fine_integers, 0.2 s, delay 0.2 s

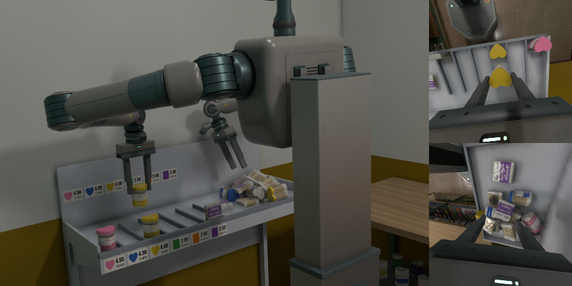R 592 -228 150, -27 -26 -93, 96 -16 -23, 84. L 541 254 163, -1 0 -100, 0 100 0, 60. Base. Camera -991 999 630, 80 -56 -19, -58 -81 -5
59227,-22787,14980,23009,20201,-6003,8437,54110,25376,16343,26,-31361,-22,6043,0,0,0

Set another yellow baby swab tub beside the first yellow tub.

59514,-23387,13659,24511,17513,-6860,8437,54123,25344,16383,32,-31362,-10,5861,-1,-8,-1
